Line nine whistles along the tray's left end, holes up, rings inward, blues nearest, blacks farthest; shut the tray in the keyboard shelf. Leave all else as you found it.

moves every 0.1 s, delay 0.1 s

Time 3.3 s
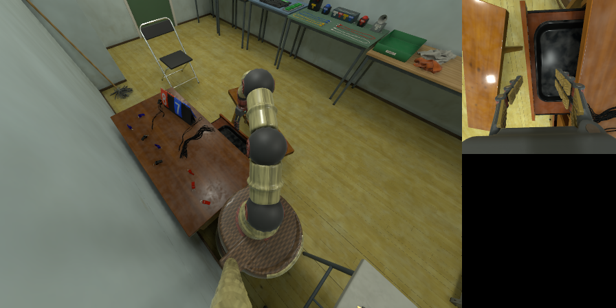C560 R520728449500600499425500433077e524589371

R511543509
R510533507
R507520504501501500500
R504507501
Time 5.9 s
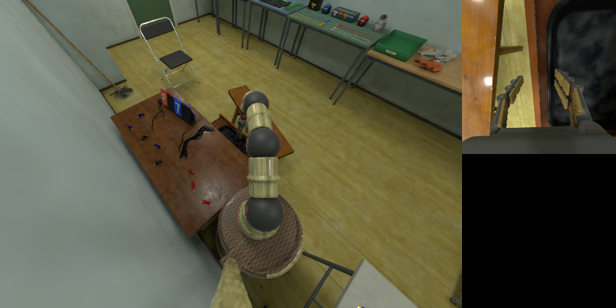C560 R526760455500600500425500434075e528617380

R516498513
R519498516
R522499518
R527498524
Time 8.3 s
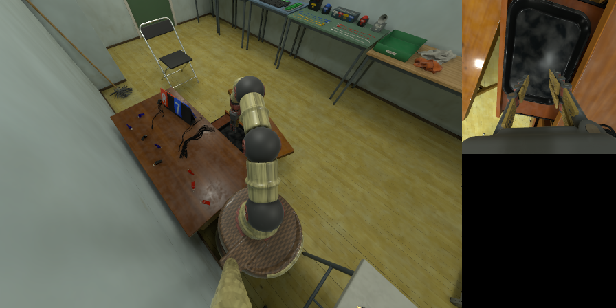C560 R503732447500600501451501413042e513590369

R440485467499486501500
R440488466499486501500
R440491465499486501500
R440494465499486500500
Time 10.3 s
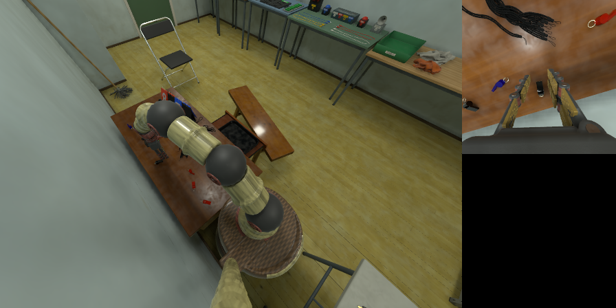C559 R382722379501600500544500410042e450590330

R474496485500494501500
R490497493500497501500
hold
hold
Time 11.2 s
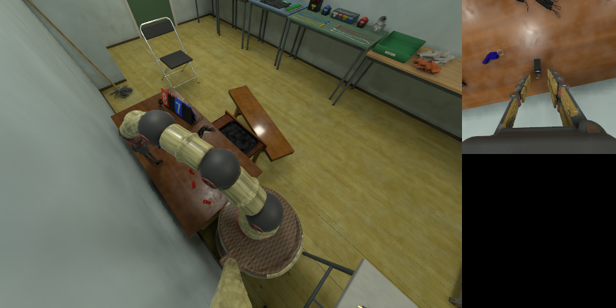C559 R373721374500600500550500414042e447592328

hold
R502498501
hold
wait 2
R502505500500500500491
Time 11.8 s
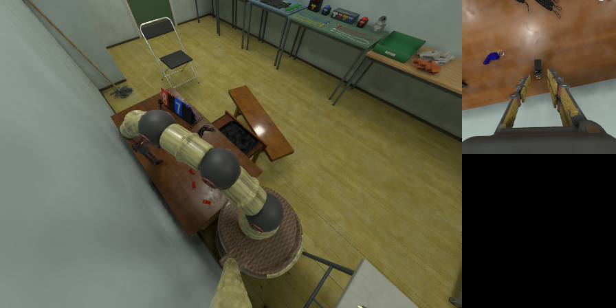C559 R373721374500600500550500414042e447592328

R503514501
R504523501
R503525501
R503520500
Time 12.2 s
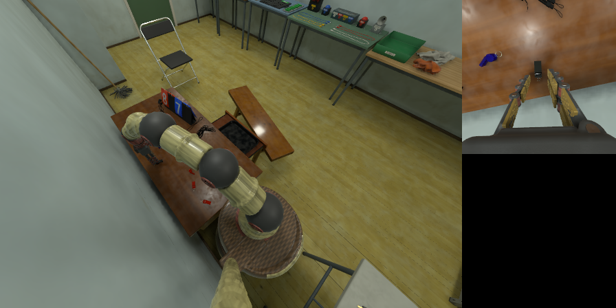C559 R373727375500600500550500414040e446596329

R502513500500500501481
R501505500
hold
R502499499
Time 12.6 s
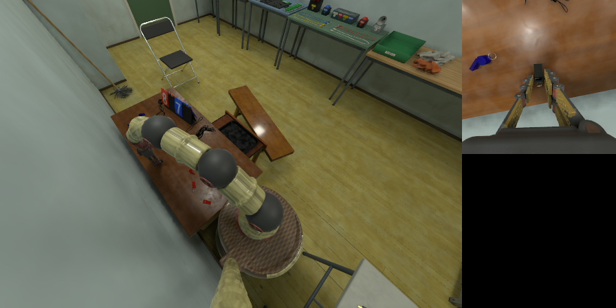C559 R374733375500600500550500414023e445600330

hold
hold
R501499500500500500495
R501498500
R501493500
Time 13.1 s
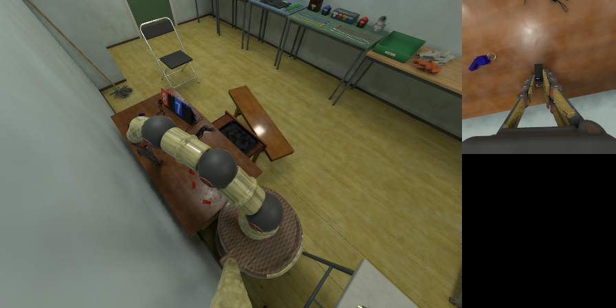C559 R374733375500600500550500414019e445600330

R503488500
R510481503499502501500
R521479507499505501500
R539483515497509502500
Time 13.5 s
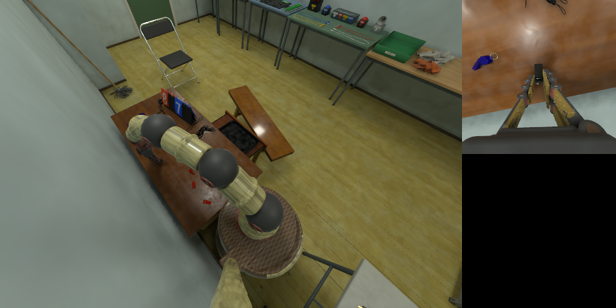C559 R376729376499600500549500413019e449594330

R554491522496512503500
R564496526496515503500
R566497527496516503500
R565497526495515502500
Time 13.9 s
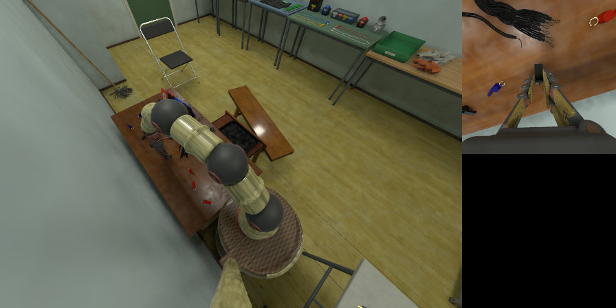C560 R397726384494600496533498406019e462585338

R565497526495515502500
R565497526495515502500
R566497526495515502500
R566497526495515502500
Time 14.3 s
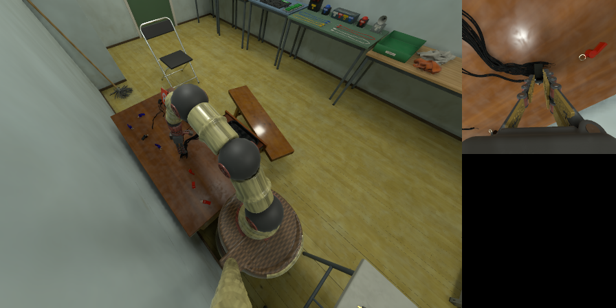C560 R422726395489599490512492401019e477580346

R565497526495515502500
R565498526494515501500
R565498526494515501500
R564497526494515501500
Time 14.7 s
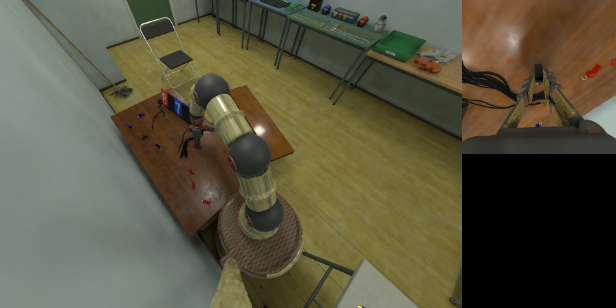C560 R448725406483597485492483402019e493579355

R564497526494515501500
R564498526494514500500
R565498525493514500500
R564498525493515500500
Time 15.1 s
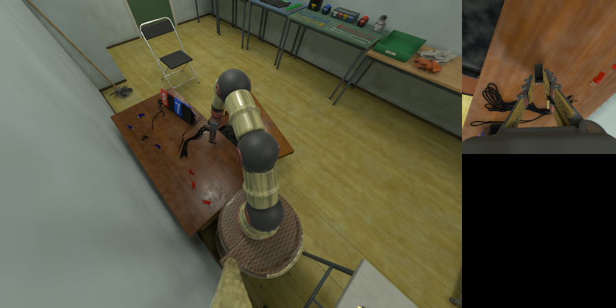C560 R470725416478596481475476406019e505581360

R563498526493515500500
R561501524493514499500
R557506520493514499500
R547518512493514499500
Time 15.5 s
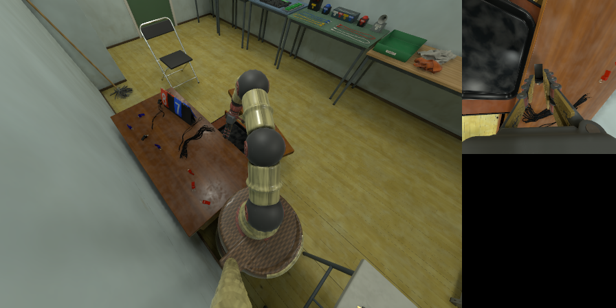C560 R499725427473593475455465418019e524589370

R535533503492514499500
R521547494492513499500
R512553490493512499500
R506544489495510499500
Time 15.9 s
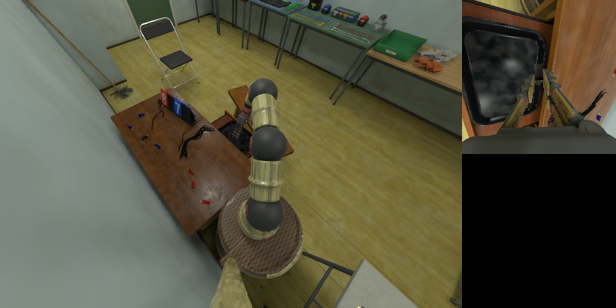C560 R511740429468590470440456433019e532605376

R503528491498507499500
R501511495
R500502497500501500500
hold
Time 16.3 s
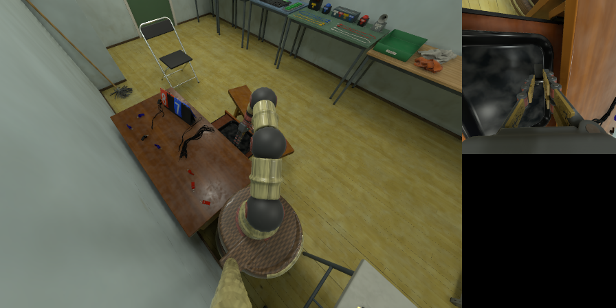C560 R513751426466589470434455440019e533610378

hold
hold
hold
hold
R498498497
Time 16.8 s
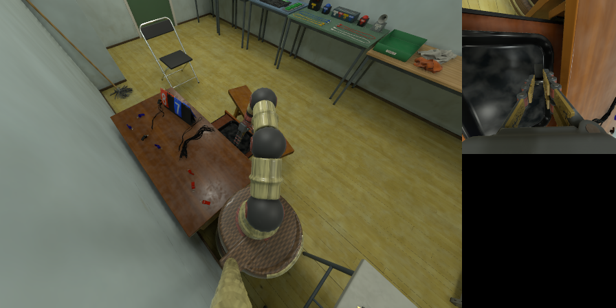C560 R513751426466589469434454440019e533610378

hold
hold
hold
R500500498
R500503495
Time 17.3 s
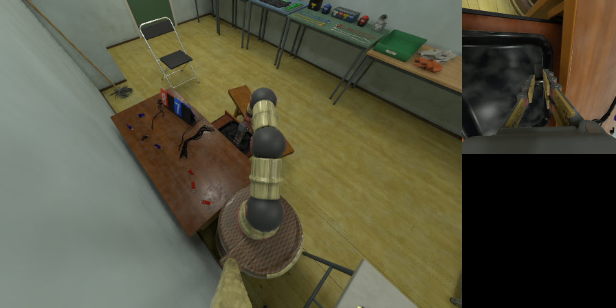C560 R512751426466589469434454440019e533610378

R499507492499500501500
R498510489498500502500
R498513487498500502500
R499513487499500502500
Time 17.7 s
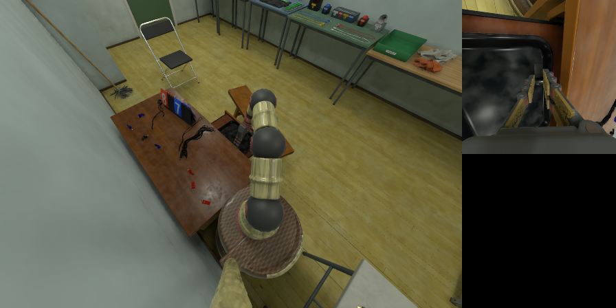C560 R512755423465588467435452441019e533614378

R500508488
R502504489499500501500
R502501492
R501499494
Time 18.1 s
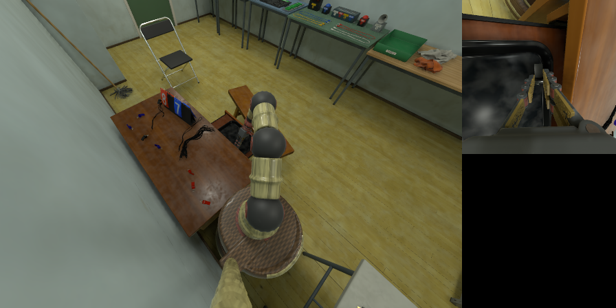C560 R512759419463587466436450441019e534615378

hold
R500498498501499500512
R500498498
R499497498500500500500
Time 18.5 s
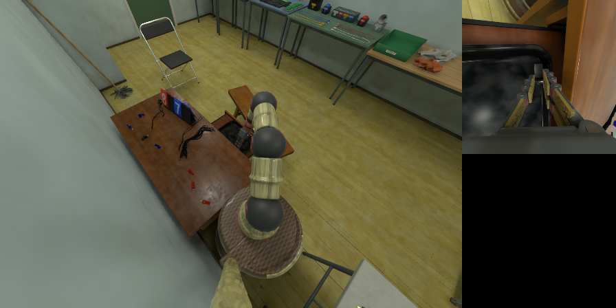C560 R512759418463587466436450441019e534615378

hold
hold
hold
hold
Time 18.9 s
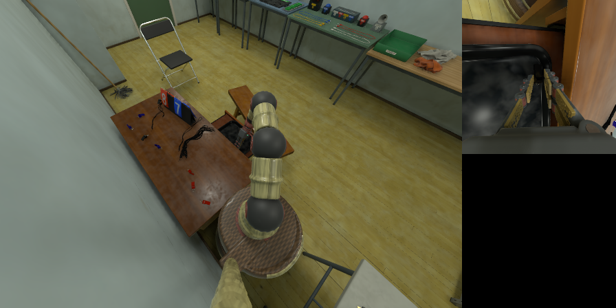C560 R512759418463587466436450441031e534615378

hold
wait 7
R501499500
R502500500500500500484
hold
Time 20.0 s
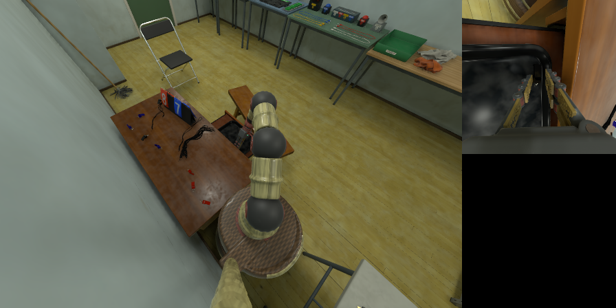C560 R512759418463587466436450441031e534615378

hold
hold
R500498499
hold
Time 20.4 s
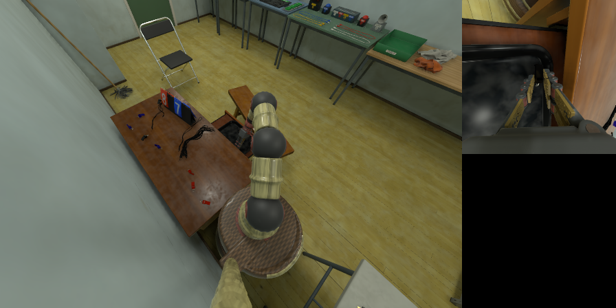C560 R513759418463587466436450441015e534615378

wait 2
R500498499
R501498500
hold
R502498500
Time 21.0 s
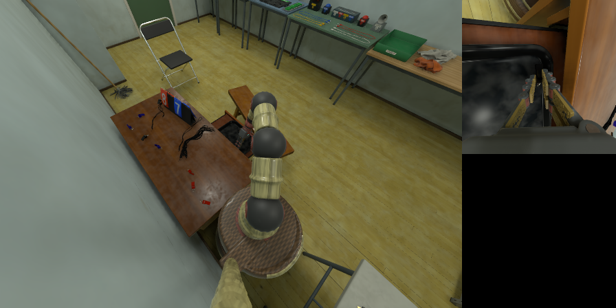C560 R513759418463587466436450441015e535615378

R501498500
R501498500
hold
R500498499500500500516
R499497498
hold
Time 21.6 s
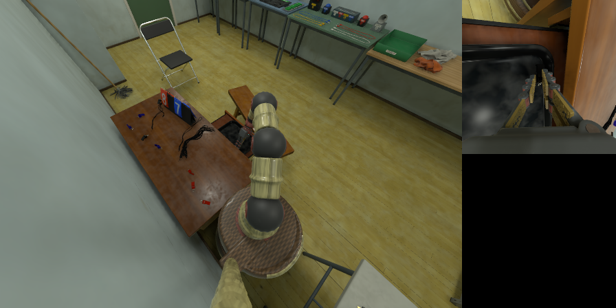C560 R513759419463587466437450441015e535615378

hold
hold
hold
hold
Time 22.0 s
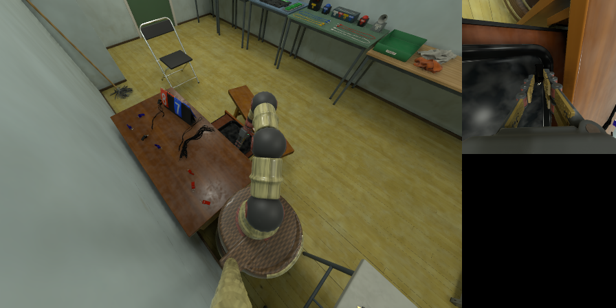C560 R513759419463587466437450441026e535615378

hold
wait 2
R502493500
R505486503
R509473508501499499500
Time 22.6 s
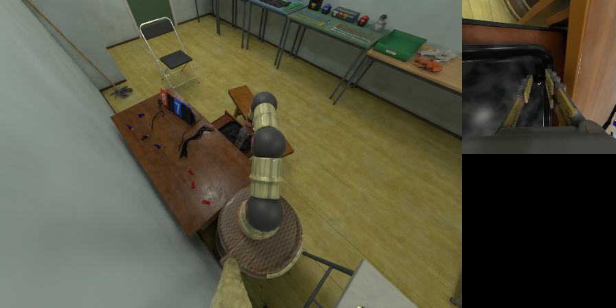C560 R513758419463586466437450441031e535615378

R511461510502499499500
R507448507504497498500
R499442500506496497500
R486449488507495496500
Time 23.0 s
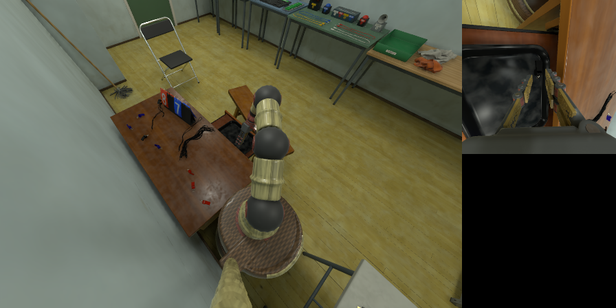C560 R517742422466589469437454438031e535598373

R473463476507494495500
R462479465506494495500
R454489459506494495500
R451494455506495496500
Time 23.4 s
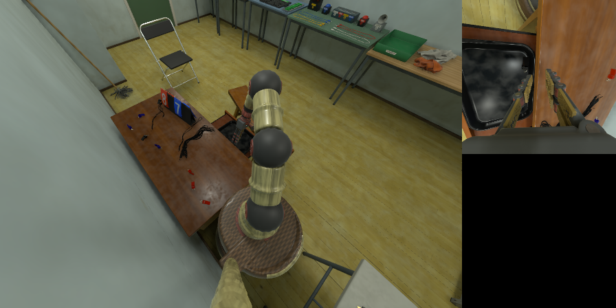C560 R506729413474593476439465429031e524580363

R450494456506495496500
R450493456506494496500
R450493455506494496500
R450494455506494496500
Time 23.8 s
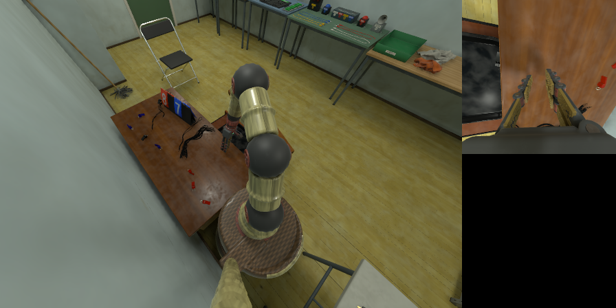C560 R486727395482597483443475421031e509571350

R450494456506495496500
R450494455506495495500
R450494456506494495500
R450494456505494495500
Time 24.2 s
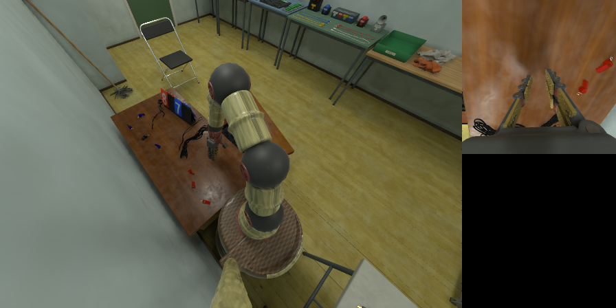C560 R466725378490599491448487416031e494564337

R451494456504494496500
R453494458504495496500
R457495462504495496500
R468496471503496497500
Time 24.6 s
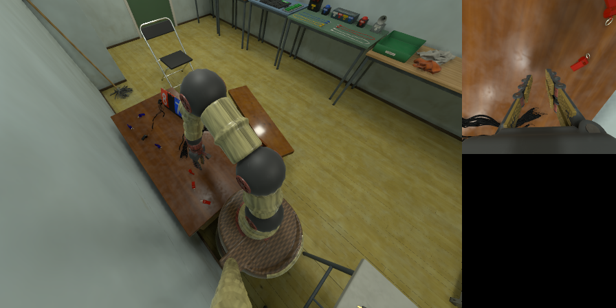C559 R448724362497600497453496412031e484562328

R480497482502498498500
R492497492
hold
hold
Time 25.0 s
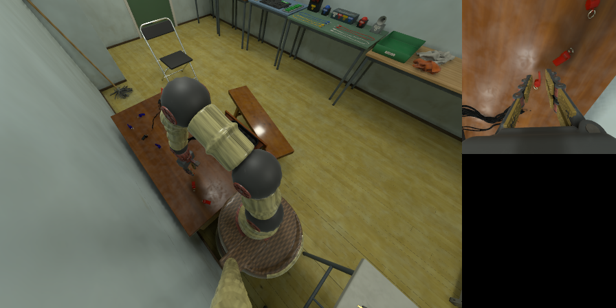C559 R439723354501600501456501410031e477562321

hold
hold
hold
hold
R502499501
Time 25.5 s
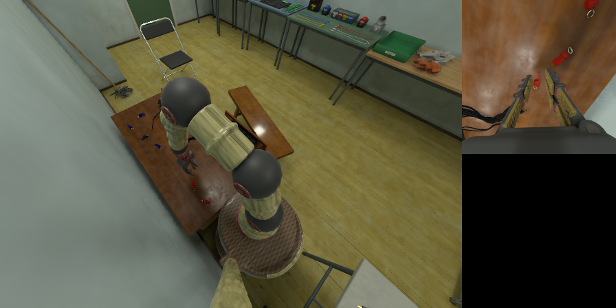C559 R439723354501600500456500410031e477562321

hold
R502499501
hold
hold
hold
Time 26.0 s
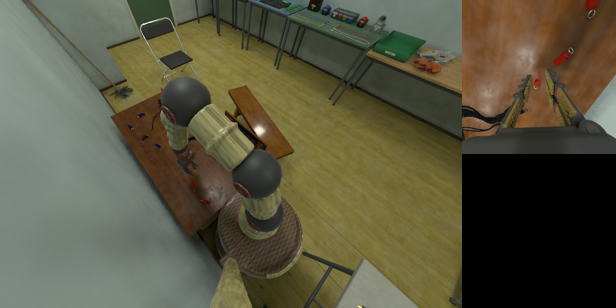C559 R439723354501600500456500410031e477562322

R501506500500499501492
R500514500
R500521499
R499523499
R500519499
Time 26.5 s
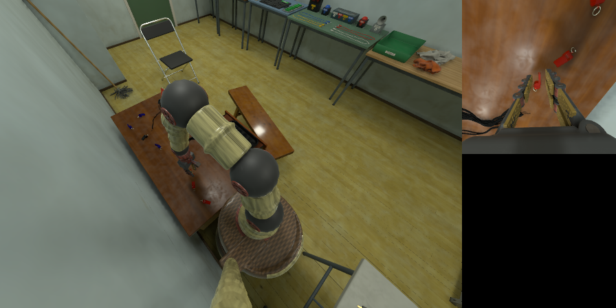C559 R438729354500600500457500410028e473567324

R502512499500500500482
R501504501
R502501500
hold
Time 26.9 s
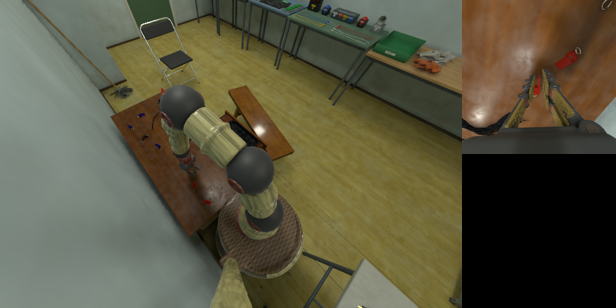C559 R438735354500600500457500410009e472570326

hold
hold
R501493500
R502487501500501501500
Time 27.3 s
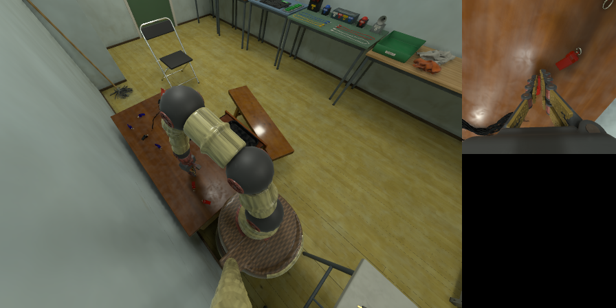C559 R438735354500600500457500410007e472570326

R507481507500503503500
R515480516500505505500
R527485531500510509500e531490518
R538492544499514513500
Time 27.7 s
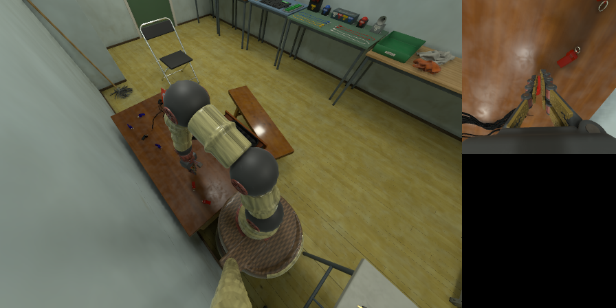C559 R442728359495600500453498412007e481564328

R545497552499516516500
R546498554498517516500
R545498553498517516500
R544498553497516516500
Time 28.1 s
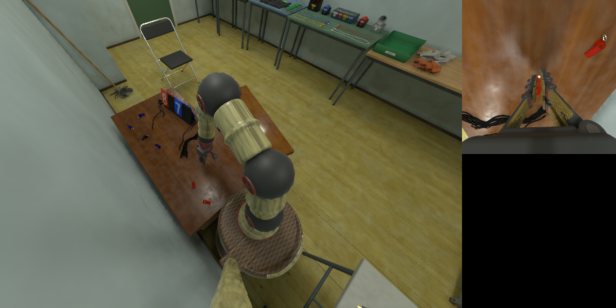C560 R458727379474597501436483425007e502569335

R544498553496516516500
R544498553495516516500
R544498553494516517500
R544499553493515517500
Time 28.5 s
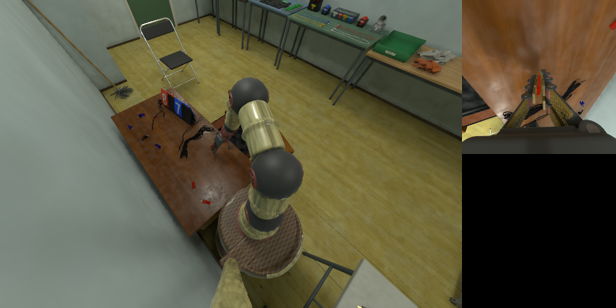C560 R476727401453588502427463442007e520579346

R544499553492514516500
R543499553492514516500
R542501552491514516500
R540505549490513516500
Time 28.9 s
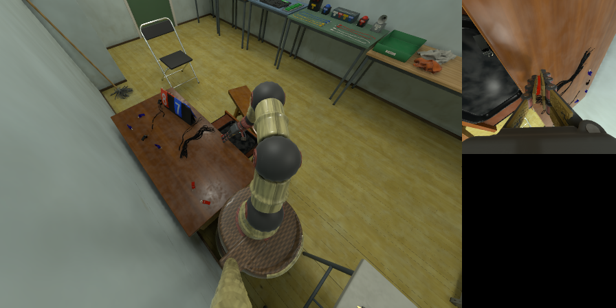C560 R491727420436577503429443460007e532589356

R535514543490512516500
R529523536490511515500
R522532528491509514500
R517536522492508512500
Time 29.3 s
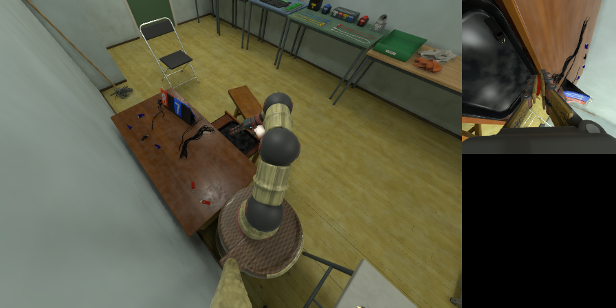C560 R507734440420560504440421484007e549617370

R513540518492508512500
R511540515492507511500
R509541511493505509500
R505534504496504505500
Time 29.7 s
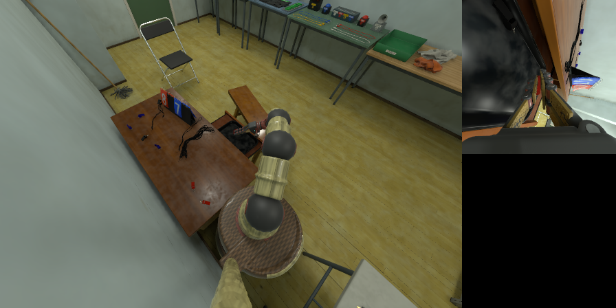C560 R513751447412547504453412499007e556645374

R500526497e500538495
R498514494e498521495
R498507494500501500506
R499502497500500500500
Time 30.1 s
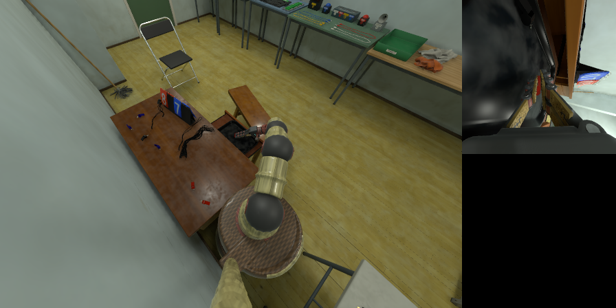C560 R514759447410544505456410502007e556653373

hold
hold
hold
R499497499
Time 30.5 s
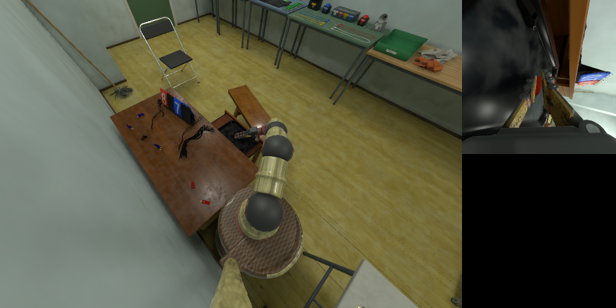C560 R514760446410544505456410502013e556654373

hold
hold
hold
hold
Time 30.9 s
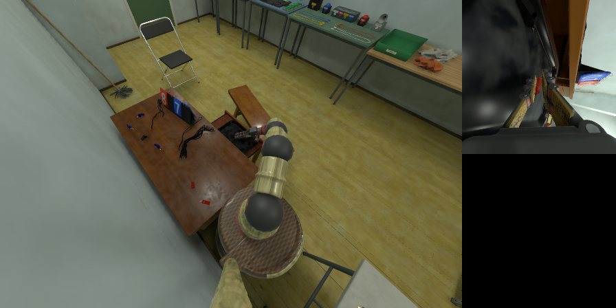C560 R514760446410544505456410502013e556654373

hold
R499497498
R499497497
hold
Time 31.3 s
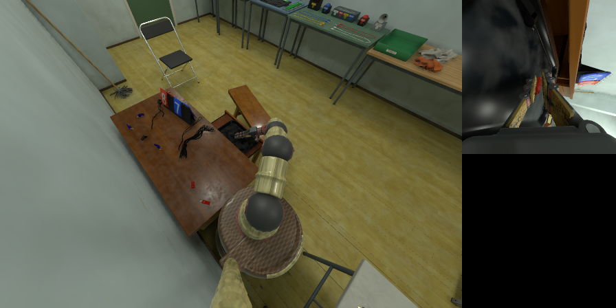C560 R513760446410544505456410502013e556653373

hold
hold
R502497494
R505497489
